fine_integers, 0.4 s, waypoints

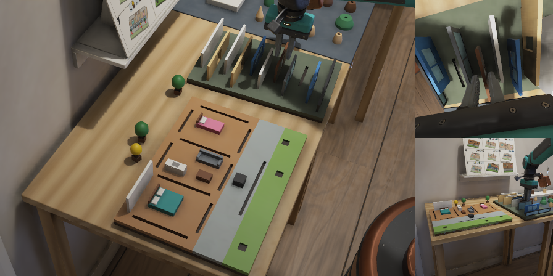R 564 -372 837, 0 0 -100, 96 -26 0, 18. Camera 702 810 1830, 2 -66 -75, -99 -9 5
56390,-37250,83671,-24939,-19025,-26,1791

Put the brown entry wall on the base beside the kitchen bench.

56441,-37168,82095,-24940,-19027,-33,1791
